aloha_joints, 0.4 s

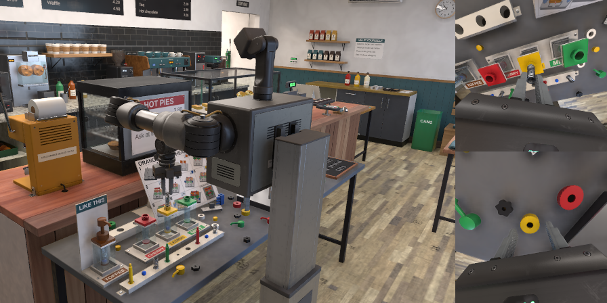R joints 74 52 -124 104 -46 -20 -87, 383 -382 46, 0 0 -100, 70 -71 0, 58. L joints 94 6 -111 99 -69 0 -23, 474 51 220, 1 0 -100, -42 -91 0, 18. Torso joints 911. Base. Camera -676 1013 856, 62 -73 -29, -75 -66 3
[1.635, 0.100, -1.941, 1.722, -1.200, 0.004, -0.396, 0.16, 1.287, 0.905, -2.156, 1.823, -0.808, -0.351, -1.517, 0.52, 0.911, 0.000, 0.000, 0.000]

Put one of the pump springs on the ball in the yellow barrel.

[1.562, 0.087, -1.980, 1.665, -1.160, -0.054, -0.438, 0.13, 1.287, 0.905, -2.156, 1.824, -0.808, -0.351, -1.517, 0.52, 0.911, 0.000, 0.000, 0.000]
